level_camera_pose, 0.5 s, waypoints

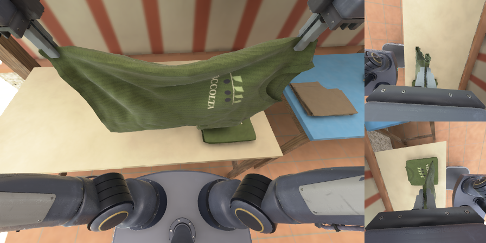R 283 201 342, -1 98 18, 6 18 -98, 6. L -295 199 311, -2 99 17, -6 -17 98, 4. Base. Camera 732, 0 86 52, 100 0 0
R571550336499598518506518402006 L426550328498599517494483598004 B500500500

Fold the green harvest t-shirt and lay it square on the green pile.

R572550336499598518506518402007 L425550327499599517494483598005
